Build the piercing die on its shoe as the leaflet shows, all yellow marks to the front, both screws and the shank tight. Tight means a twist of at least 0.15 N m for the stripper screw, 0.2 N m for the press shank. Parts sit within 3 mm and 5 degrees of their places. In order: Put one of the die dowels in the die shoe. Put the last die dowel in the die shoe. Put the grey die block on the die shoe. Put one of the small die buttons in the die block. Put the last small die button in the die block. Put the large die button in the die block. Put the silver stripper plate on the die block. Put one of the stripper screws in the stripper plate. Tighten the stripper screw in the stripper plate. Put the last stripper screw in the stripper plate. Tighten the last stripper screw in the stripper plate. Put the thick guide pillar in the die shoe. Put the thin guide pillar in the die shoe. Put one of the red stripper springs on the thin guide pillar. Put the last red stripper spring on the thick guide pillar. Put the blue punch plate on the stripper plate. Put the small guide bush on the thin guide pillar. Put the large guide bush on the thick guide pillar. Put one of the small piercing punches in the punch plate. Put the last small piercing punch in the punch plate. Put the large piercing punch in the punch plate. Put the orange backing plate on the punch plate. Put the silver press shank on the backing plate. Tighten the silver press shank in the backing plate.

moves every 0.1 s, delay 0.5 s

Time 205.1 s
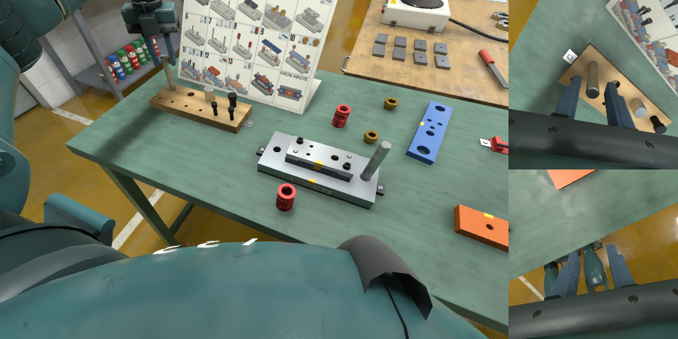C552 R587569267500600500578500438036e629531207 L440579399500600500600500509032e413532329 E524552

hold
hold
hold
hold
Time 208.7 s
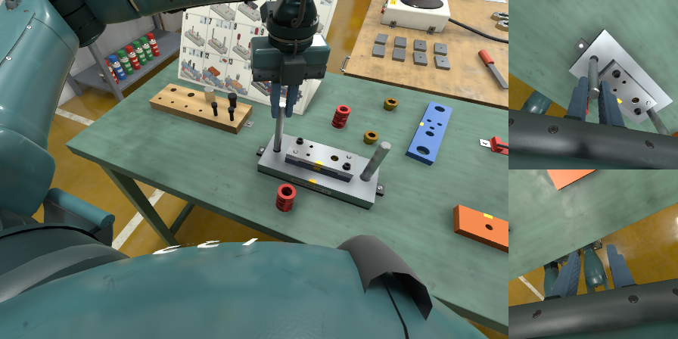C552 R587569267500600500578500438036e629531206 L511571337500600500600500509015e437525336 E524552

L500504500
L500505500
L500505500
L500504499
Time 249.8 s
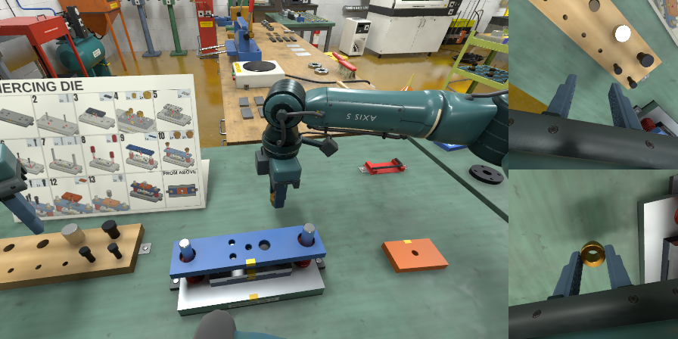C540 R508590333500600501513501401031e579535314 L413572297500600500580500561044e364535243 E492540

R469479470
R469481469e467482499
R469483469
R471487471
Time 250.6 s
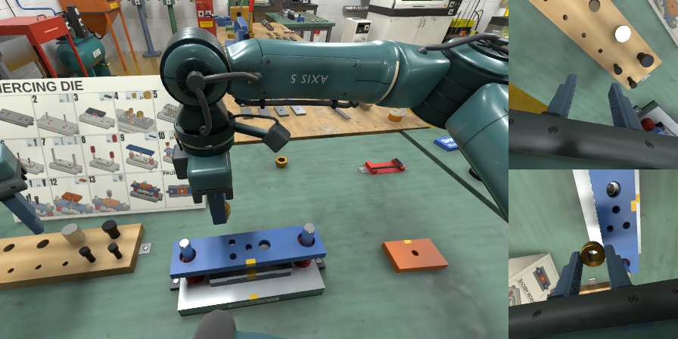C540 R481570307501600501513501401031e552522316 L413573297500600500580500561044e364535243 E492540

hold
hold
hold
hold
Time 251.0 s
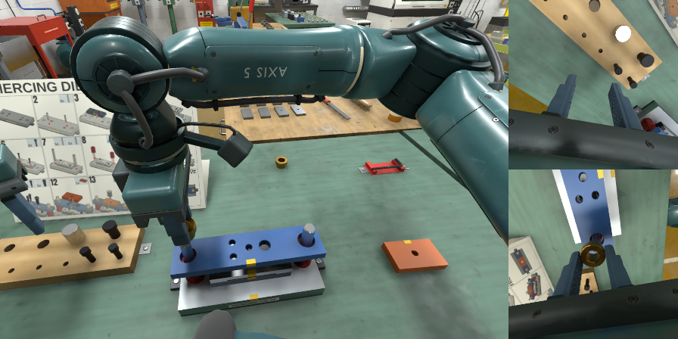C540 R472569298501600501513500401031e544521316 L413573297500600500580500561044e364535243 E492540

R500501501
hold
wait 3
R500502500
R500504499
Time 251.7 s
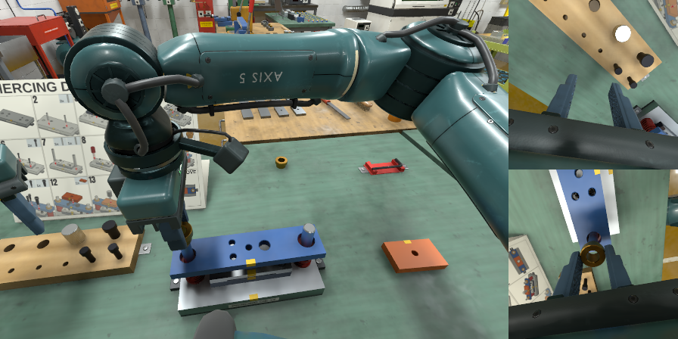C540 R472570298500600501513500401031e544521316 L413573297500600500580500561044e364535243 E492540

R500505499
R500505500
R501505500
R501505500
R500505500
R500505500
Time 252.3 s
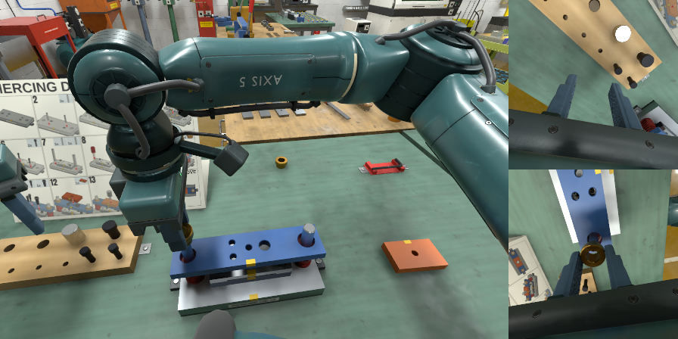C540 R472571298500600501513501401031e544522316 L413573297500600500580500561044e364535243 E492540

R500505500
R500505499
R500505499
R500505499
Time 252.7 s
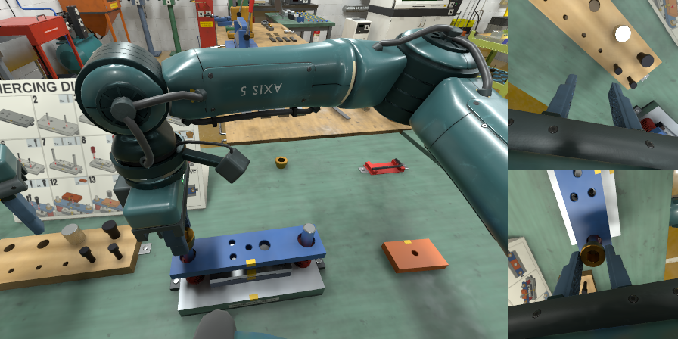C540 R472573298500600501513501401031e544523316 L413573297500600500580500561044e364535243 E492540

R500505500
R500505500
R499505500
R499505499
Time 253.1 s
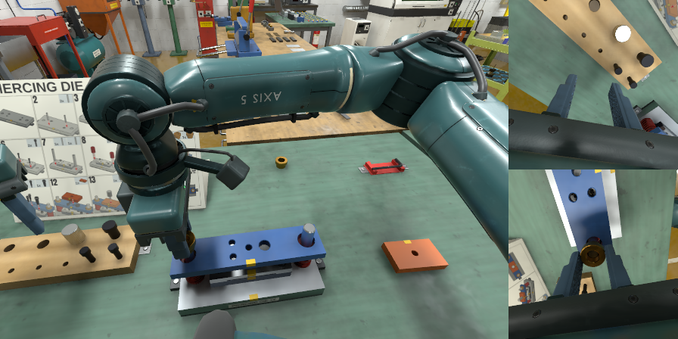C540 R472576298500600501513501401031e544525316 L413573297500600500580500561044e364535243 E492540

R500505499
R500505500
R500505500
R501506500499500500500
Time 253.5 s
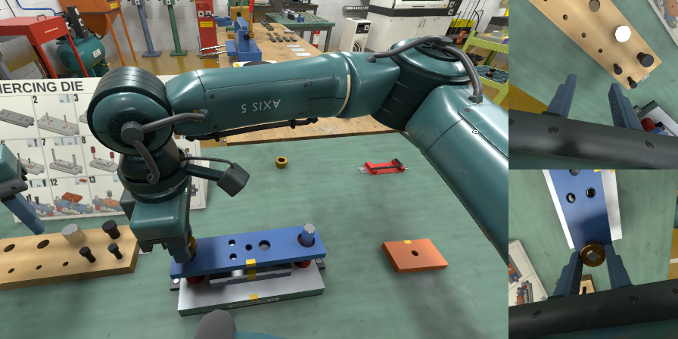C540 R472578298501600501513501401031e544526317 L413573297500600500580500561044e364535243 E492540

R501505501
R501505501
R501505501
R501504501
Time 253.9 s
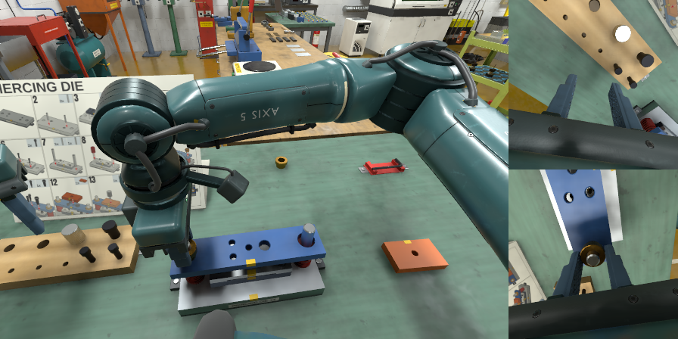C540 R472580298500600501513501401031e544527317 L413573297500600500580500561044e364535243 E492540

hold
hold
R500500500500500500500
hold
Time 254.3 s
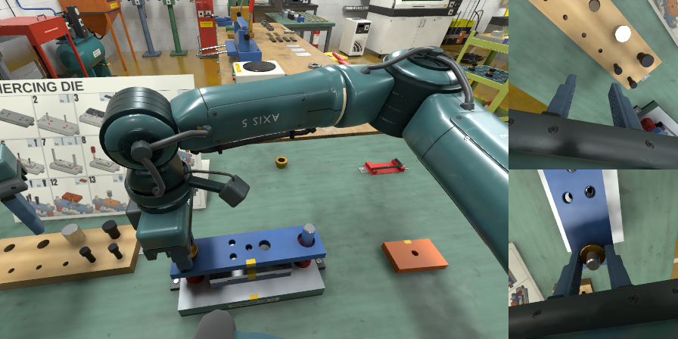C540 R472583298500600500513500401031e544528317 L413573297500600500580500561044e364535243 E492540

hold
hold
R500500500500500500511
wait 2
R500500500
R500497501
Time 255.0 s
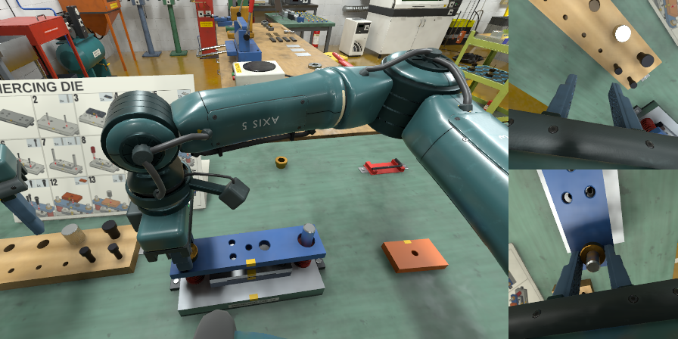C540 R472583298500600500513500401031e544528317 L413573297500600500580500561044e364535243 E492540

R501489501
R503480503
R505474509
R509475518
R517487531
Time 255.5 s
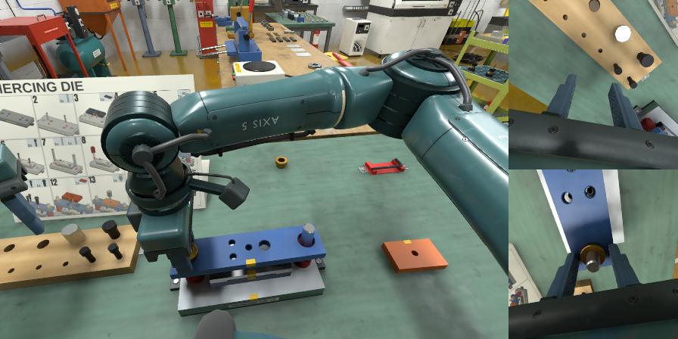C540 R472583298500600500513500401042e544528317 L413573297500600500580500561044e364535243 E492540

R523498541500500499509
R525505545
R524507545
R524509544
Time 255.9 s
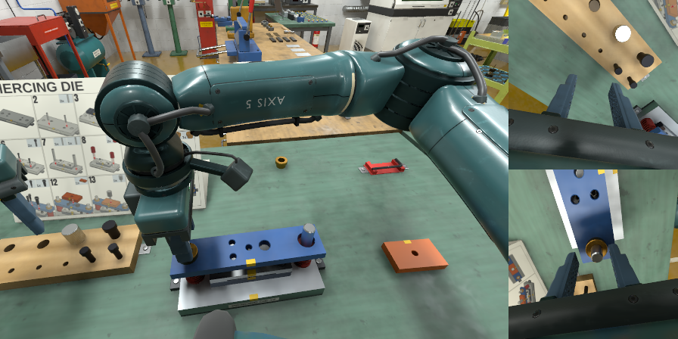C540 R474574301500600500514500401042e548524317 L413573297500600500580500561044e364535243 E492540

R524510544
R524511544
R523511543
R523512543
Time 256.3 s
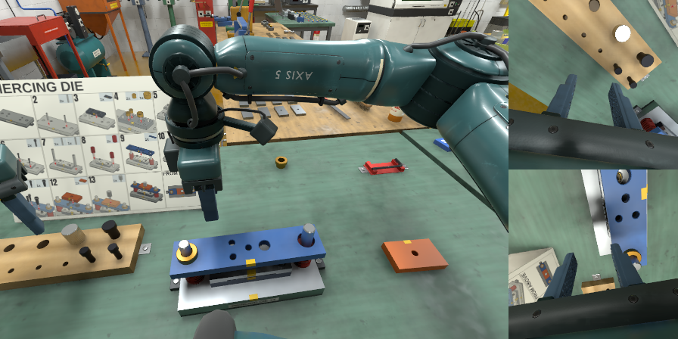C540 R484573319500600499514499401051e559527317 L413573297500600500580500561044e364535243 E492540

R524512544
R524513544
R523513543
R523514543
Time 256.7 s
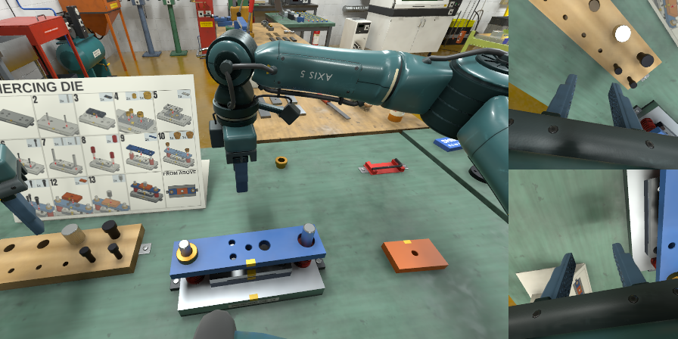C540 R495577338500600499514499401051e566531317 L413573297500600500580500561044e364535243 E492540

R523516542
R522518541501500499500
R519519535
R512519525
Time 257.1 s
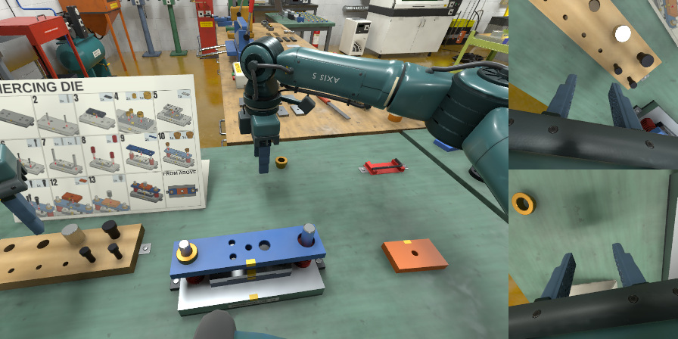C540 R506583357500600499513499401051e568534317 L413573297500600500580500561044e364535243 E492540

R507515514
R502508506
hold
hold
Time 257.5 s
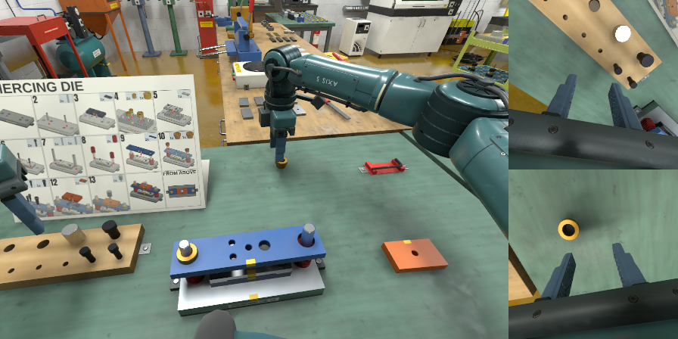C540 R516590375500600499513499401051e563538318 L413573297500600500580500561044e364535243 E492540

hold
hold
R499507500
R499515500
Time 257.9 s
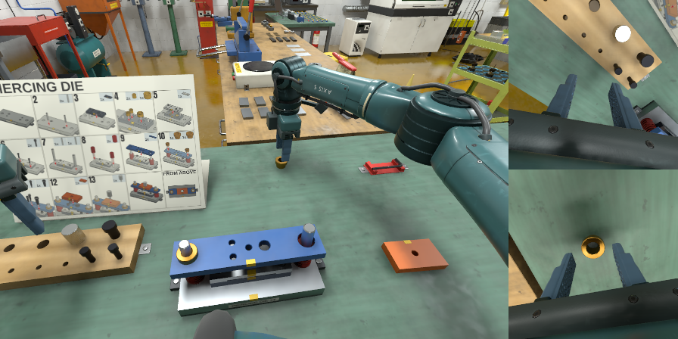C540 R519596381500600499513499401051e560541319 L413573297500600500580500561044e364535243 E492540

R499517500
R500513500
R500507500
R500503500
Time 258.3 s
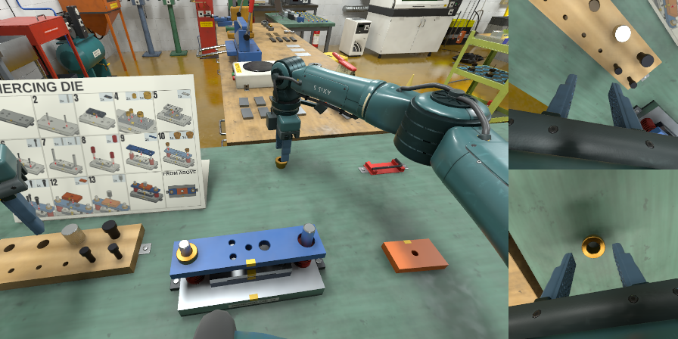C540 R519597381500600500513500401051e560541319 L413573297500600500580500561044e364535243 E492540

hold
R500500500500500500460
R500500500500500500460
R500500500500500500460
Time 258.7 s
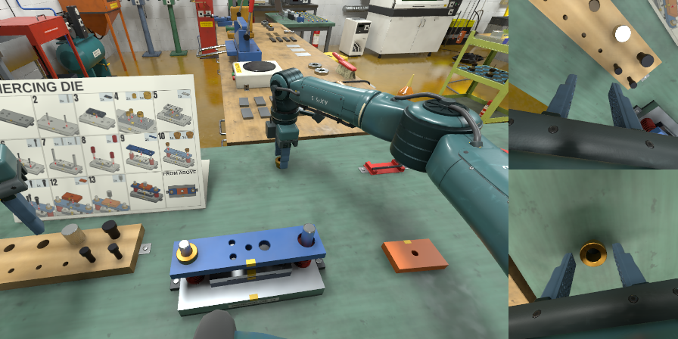C540 R519602381500600500513500401051e560544319 L413573297500600500580500561044e364535243 E492540

R500500500500500500463
hold
hold
hold
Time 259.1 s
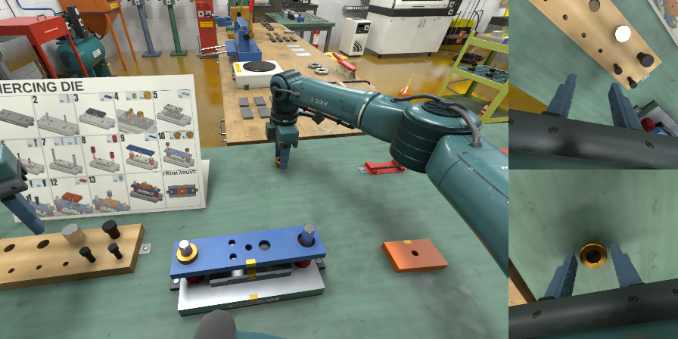C540 R519603381500600500513500401037e560544319 L413573297500600500580500561044e364535243 E492540

hold
R500489496 L508499503
R500479491 L517500507
R501473479 L526508511
R501472466500500501500 L533519513500500500487
R502474459 L535525514
R502476456 L532525513
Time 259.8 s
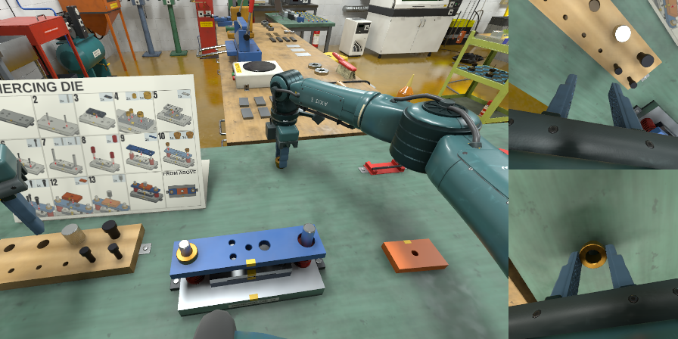C540 R519602380501600500513500401034e561543318 L413573298500600500579500561044e365535245 E492540

R501478454 L523522510
R501479453e524486490 L514518506
R502479454 L507510503
R502480453
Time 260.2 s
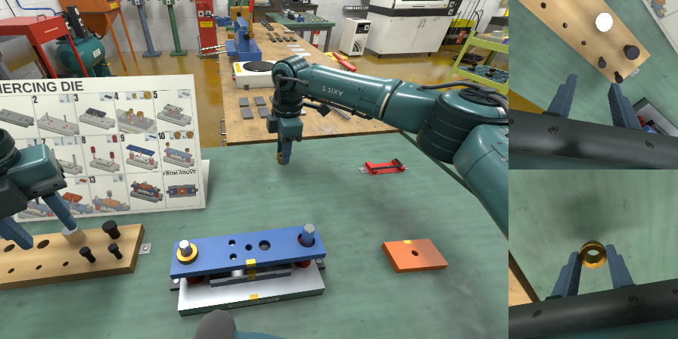C540 R519590369500600501513501401034e574537316 L426578302500600500580500561034e369536258 E492540

R501481453 L500500500
R501482453499501500500
R501483452
R502483452 L500500500
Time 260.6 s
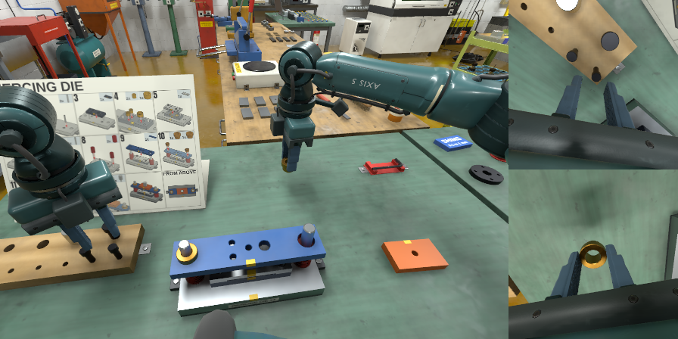C540 R519581349500600501513501401034e585532311 L435587306500600500579500561031e373538265 E492540

R502486453
R501490455e506491495
R501499465e504493496
R501506477
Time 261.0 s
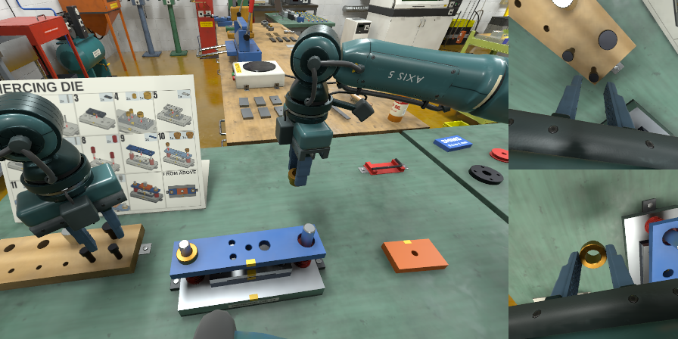C540 R520573329500600501513501401034e591528308 L435587306500600500579500561031e373538265 E492540

R500505488
hold
hold
hold
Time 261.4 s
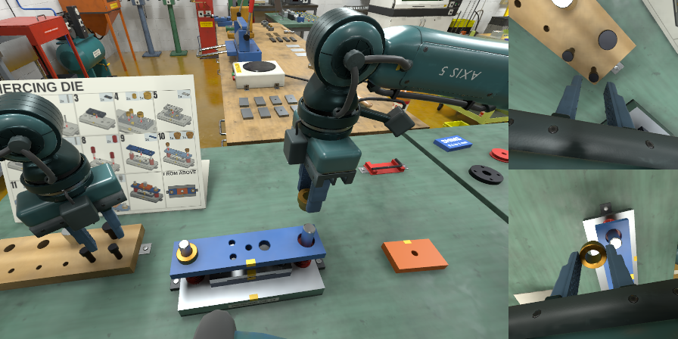C540 R520568309500600501513501401034e594525305 L435587306500600500579500561031e373538265 E492540

R500501500
R500502501
R499503501
R499504500
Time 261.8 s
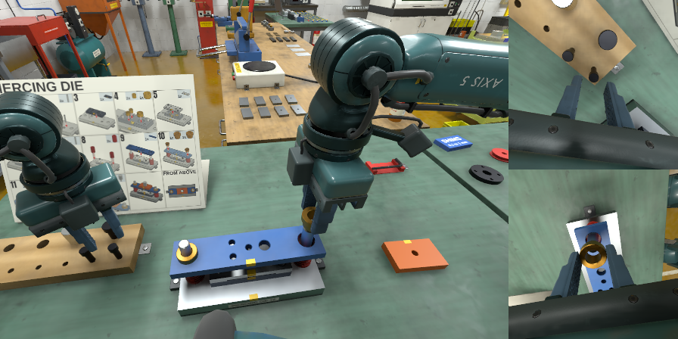C540 R520569304500600501513501401034e594525305 L435587306500600500579500561031e373538265 E492540

R500505500
R500505500
R500505500
R500505500
R500505500
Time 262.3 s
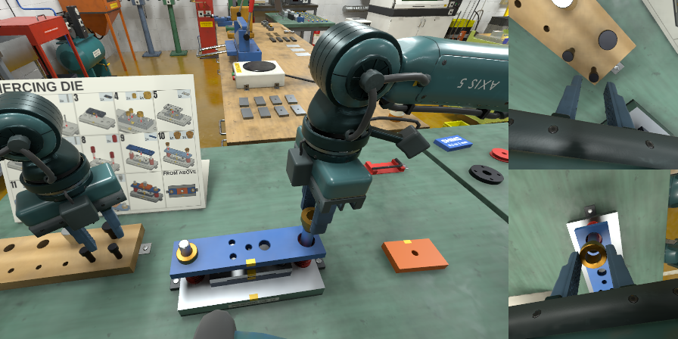C540 R520571305500600501513501401034e594526306 L435587306500600500579500561031e373538265 E492540

R500505500
R500505500
R500505499
R500505499
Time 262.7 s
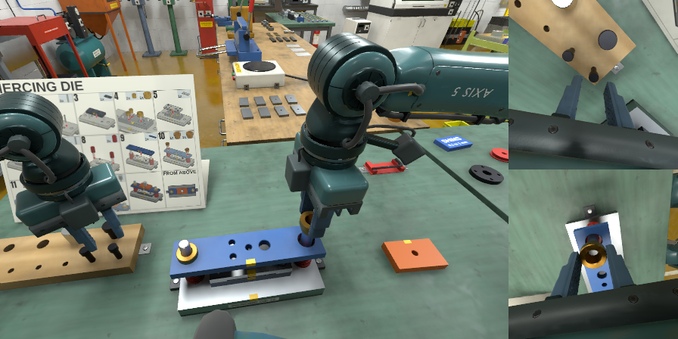C540 R520573305500600501513501401034e594527306 L435587306500600500579500561031e373538265 E492540

R500505500
R499505500
R499505500
R500505499
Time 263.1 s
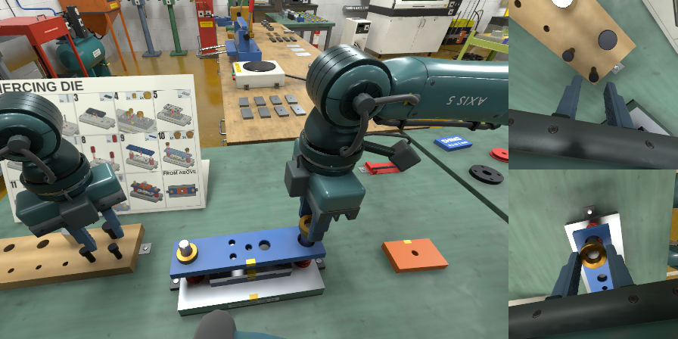C540 R520575305501600501513501401034e594528306 L435587306500600500579500561031e373538265 E492540

R500505499
R500505500499500501500
R500505500
R500505500
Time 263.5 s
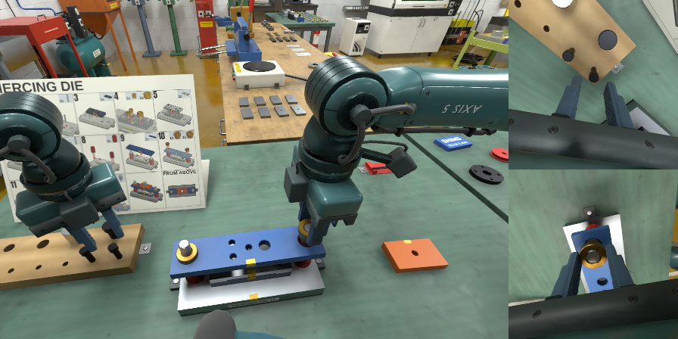C540 R520578304501600501513501401034e594529306 L435587306500600500579500561031e373538265 E492540

R500505500
R501505500
R501505500
R501505501
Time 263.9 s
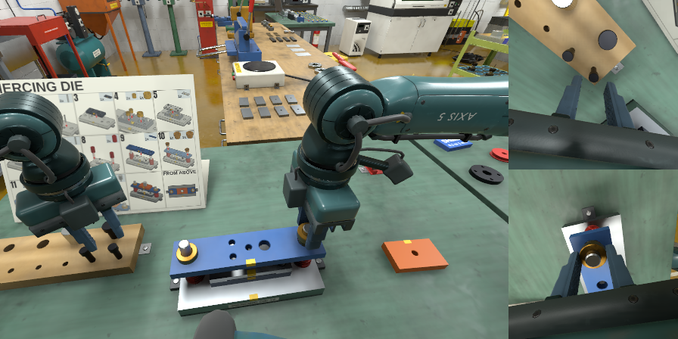C540 R520580304500600500513500401034e595531306 L435587306500600500579500561031e373538265 E492540

hold
hold
hold
R500500500
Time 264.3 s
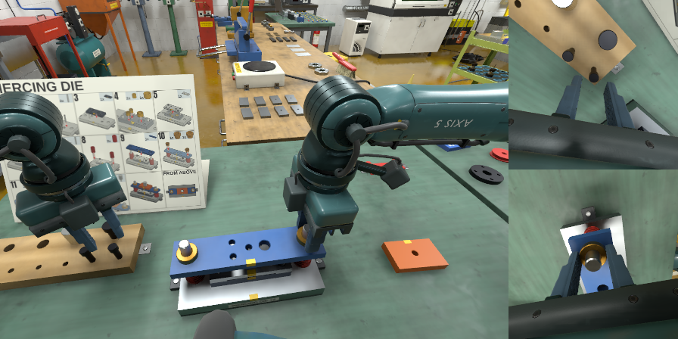C540 R520582305500600500513500401034e595532306 L435587306500600500579500561031e373538265 E492540

hold
hold
hold
R500500501500500500511
hold
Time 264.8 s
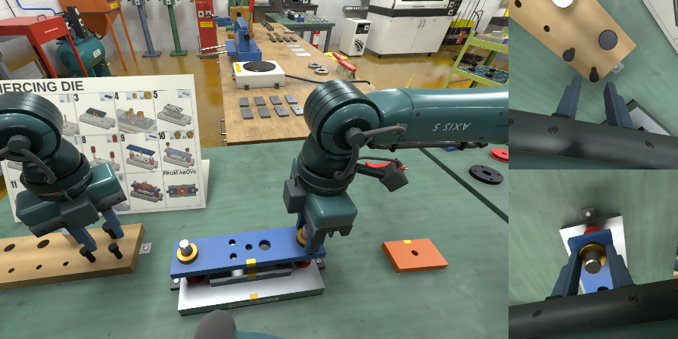C540 R520583305500600500513500401034e595532306 L435587306500600500579500561031e373538265 E492540

hold
hold
R501497500 L500503501
R501488500 L500510501
R502480500500502499500 L501516500
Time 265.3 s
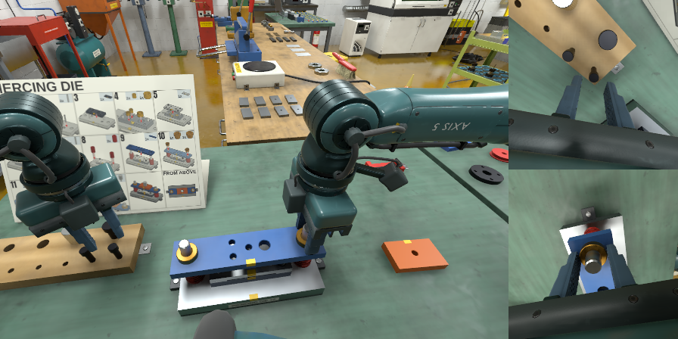C540 R520583305500600500513500401045e595532306 L435587306500600500579500561031e373538265 E492540

R504475500500507499500 L500516499
R508476501500514500500 L500512500500500500469
R515486501500523500500 L500506500
R520496502500530500531
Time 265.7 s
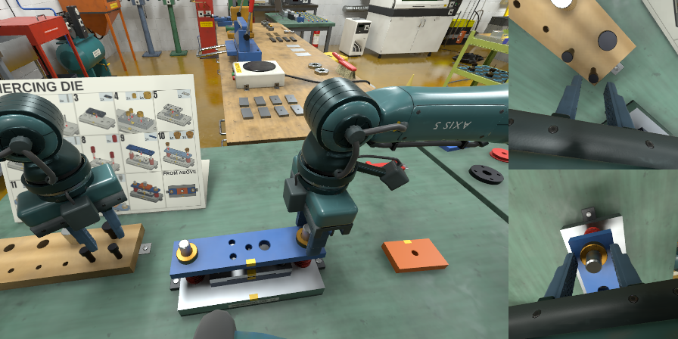C540 R520581305500600500513500401045e595531306 L435589307500600500579500561031e373539265 E492540

R521502502500532500500
R521505502500533500500e521500483
R521506502500533500500
R521507501500532500500
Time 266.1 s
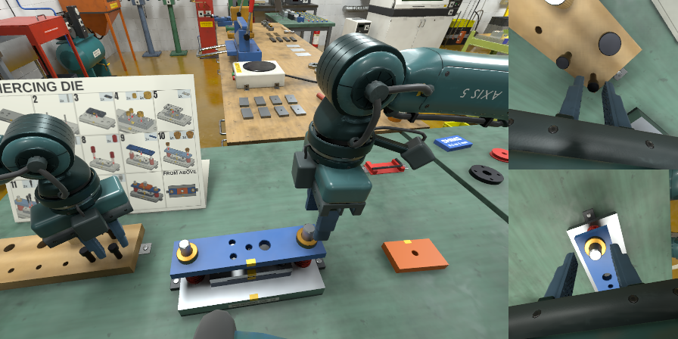C540 R524571305500600500491500400045e598527303 L435594307500600500579500561017e373541265 E492540

R521507501500532500500
R521508502500532500500
R520508502500532500500
R520508502500532500500
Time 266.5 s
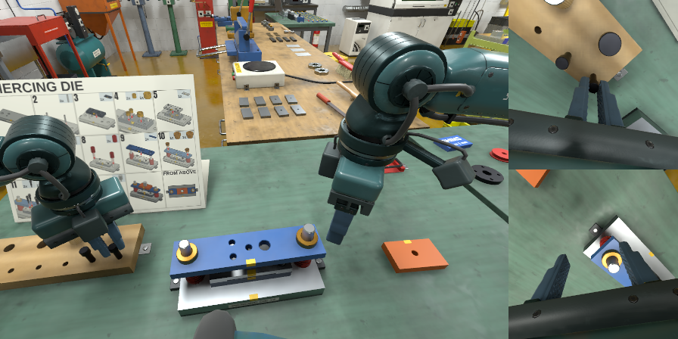C540 R533573306500600500444500417076e607528296 L435594306500600500579500561013e373541265 E492540

R520509501500533500500
R520509501500532499500
R520509502500532499500
R520509502500532500500
